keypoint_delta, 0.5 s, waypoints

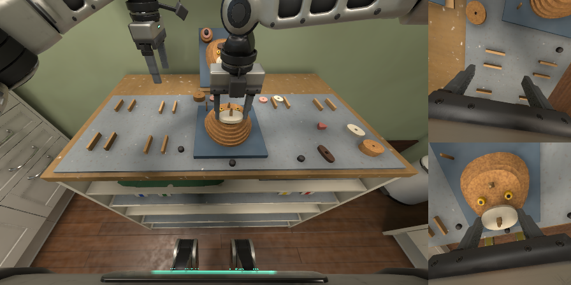R 46 246 307, 0 100 0, 100 0 2, 64. L -160 191 443, 0 100 0, 0 0 -100, 90. Base. Head 0 50. Camera 351, 0 77 64, 100 0 0

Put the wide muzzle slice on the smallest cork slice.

R501508500486501500514501500 L500500500 B500500500
